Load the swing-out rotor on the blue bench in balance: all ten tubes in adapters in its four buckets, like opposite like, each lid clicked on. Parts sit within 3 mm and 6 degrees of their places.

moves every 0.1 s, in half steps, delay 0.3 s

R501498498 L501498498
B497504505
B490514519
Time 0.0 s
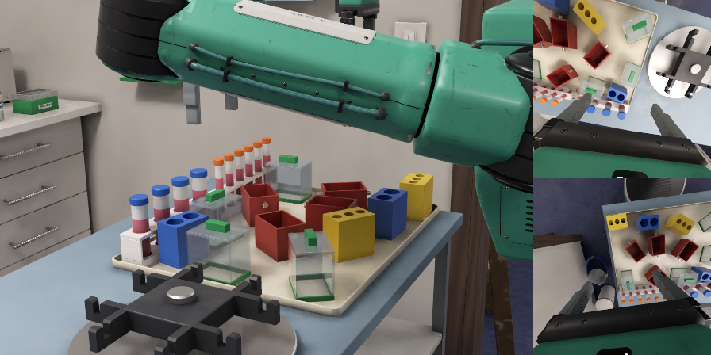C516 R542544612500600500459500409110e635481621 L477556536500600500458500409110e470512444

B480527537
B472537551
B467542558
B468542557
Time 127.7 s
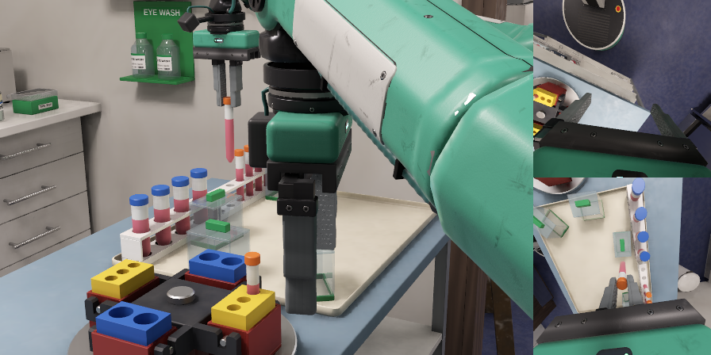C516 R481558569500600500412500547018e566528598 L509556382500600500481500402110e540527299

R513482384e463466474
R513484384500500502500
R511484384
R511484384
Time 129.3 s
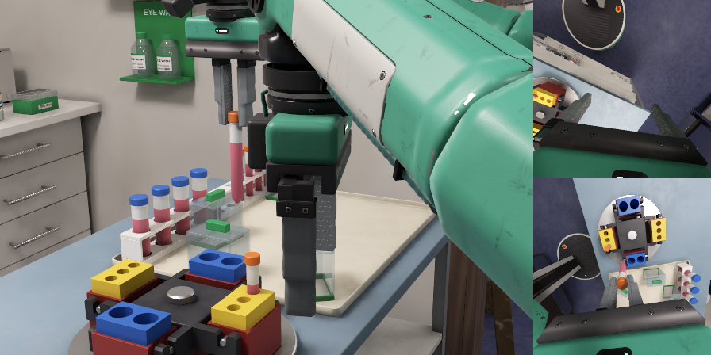C516 R490546472500600500412500547018e528506555 L509556382500600500481500402110e540526299

R505594478
R502592500
R501568504e495528503
R502536501e496516499
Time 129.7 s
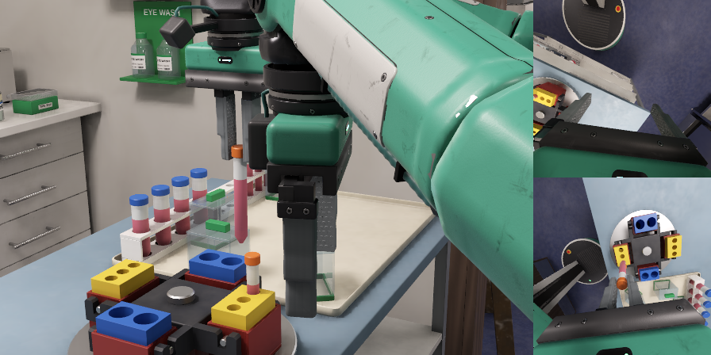C516 R492558458500600500412500547018e522511546 L509556381500600500481500402110e540526299

R504514501e498508500
hold
R503500503
hold
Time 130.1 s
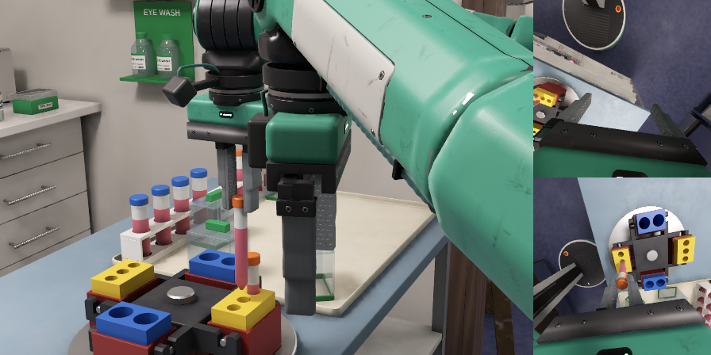C516 R491568458500600500412500547018e521515546 L509556382500600500481500402110e540526299

hold
hold
hold
hold
hold
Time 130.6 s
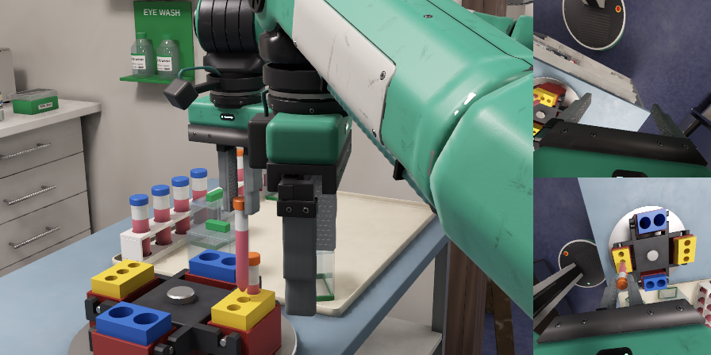C516 R492568459500600500412500547018e521515547 L509556382500600500481500402110e540526299

R503498503
hold
R503498503
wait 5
R502504501
R504512501
R504522499
R502528500
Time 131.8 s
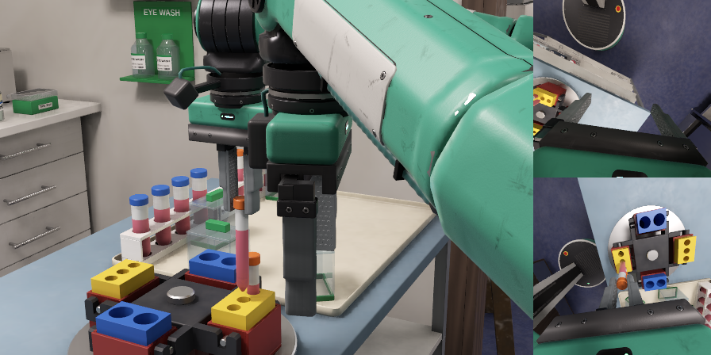C516 R492568459500600500412500547018e521515547 L509556382500600500481500402110e540526299

R502534501
R503538503
R502540501
R502542501
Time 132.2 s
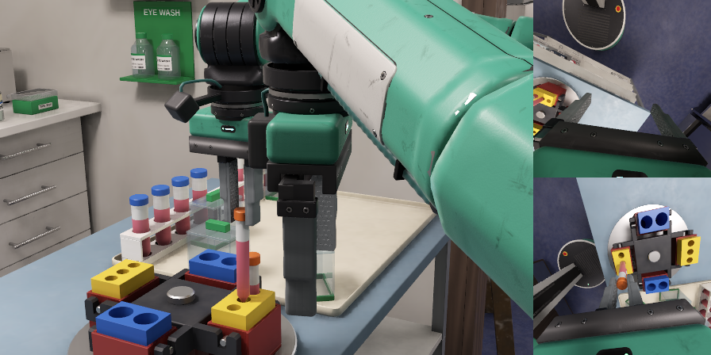C516 R492573459500600500412500547018e520518547 L509556382500600500481500402110e540526299

R504542501
R502538501
R502530501
R502522501
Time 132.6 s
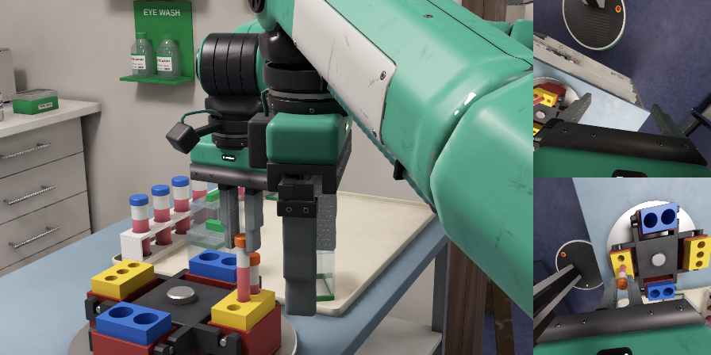C516 R492582459500600500412500547018e520523547 L509556382500600500481500402110e540526299

R502512501
hold
hold
hold
